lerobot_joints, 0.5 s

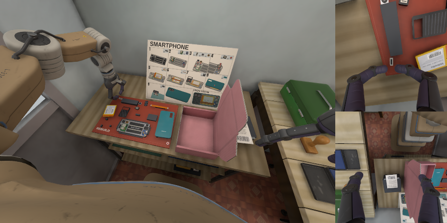R joints 147 39 -107 138 -70 43 100, 254 -239 276, 0 0 -100, 0 100 0, 126, tips 0 -74 146, 0 74 147. L joints 91 30 -115 43 -72 18 100, 497 413 33, 1 0 -100, -99 12 -1, 14, tips 0 15 130, 0 -15 130. Torso joints 483. Base. Camera 94 19 544, 57 15 -80, 25 -97 0
{"right_j1.pos": 147.4, "right_j2.pos": 39.0, "right_j3.pos": -106.7, "right_j4.pos": 137.6, "right_j5.pos": -70.3, "right_j6.pos": 43.2, "right_j7.pos": 99.8, "right_grip.pos": 100, "right_thumb_x.pos": 0.0, "right_thumb_y.pos": -74.4, "right_thumb_z.pos": 146.1, "right_index_x.pos": 0.0, "right_index_y.pos": 73.6, "right_index_z.pos": 146.7, "left_j1.pos": 91.5, "left_j2.pos": 29.5, "left_j3.pos": -114.7, "left_j4.pos": 42.9, "left_j5.pos": -72.1, "left_j6.pos": 17.8, "left_j7.pos": 99.7, "left_grip.pos": 11, "left_thumb_x.pos": 0.0, "left_thumb_y.pos": 15.4, "left_thumb_z.pos": 129.8, "left_index_x.pos": 0.0, "left_index_y.pos": -14.8, "left_index_z.pos": 130.3, "t1.pos": 483.4, "forward.pos": 0.0, "left.pos": 0.0, "turn_left.pos": 0.0}

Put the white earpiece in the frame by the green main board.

{"right_j1.pos": 147.4, "right_j2.pos": 39.0, "right_j3.pos": -106.7, "right_j4.pos": 137.6, "right_j5.pos": -70.3, "right_j6.pos": 43.2, "right_j7.pos": 99.8, "right_grip.pos": 100, "right_thumb_x.pos": 0.0, "right_thumb_y.pos": -74.4, "right_thumb_z.pos": 146.1, "right_index_x.pos": 0.0, "right_index_y.pos": 73.6, "right_index_z.pos": 146.8, "left_j1.pos": 88.2, "left_j2.pos": 27.7, "left_j3.pos": -115.8, "left_j4.pos": 39.4, "left_j5.pos": -69.1, "left_j6.pos": 18.9, "left_j7.pos": 97.5, "left_grip.pos": 11, "left_thumb_x.pos": 0.0, "left_thumb_y.pos": 16.0, "left_thumb_z.pos": 130.2, "left_index_x.pos": 0.0, "left_index_y.pos": -14.5, "left_index_z.pos": 130.8, "t1.pos": 483.4, "forward.pos": 0.1, "left.pos": -0.1, "turn_left.pos": 0.0}
